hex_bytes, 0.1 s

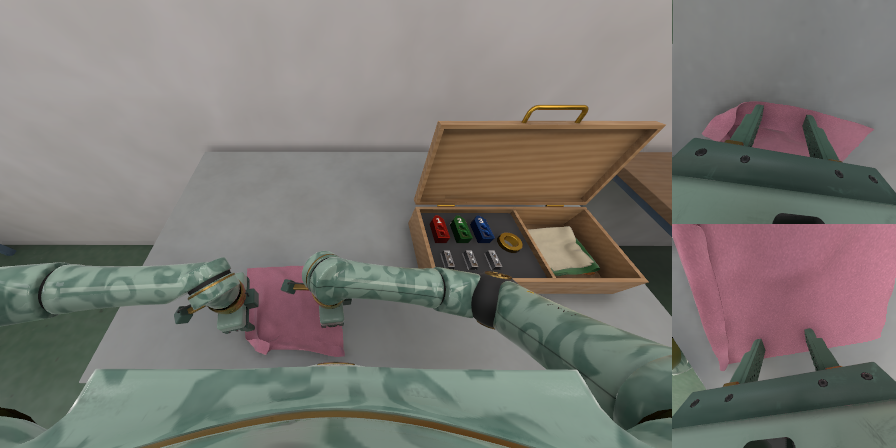R -13 579 153, 0 100 0, -11 0 99, 56. L -214 578 143, 1 100 0, -20 0 98, 56. Base. Head 0 54. Camera 592, 0 81 58, 100 0 0

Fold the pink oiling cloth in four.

8008008008008008008A8800800800800800800891800800800800800
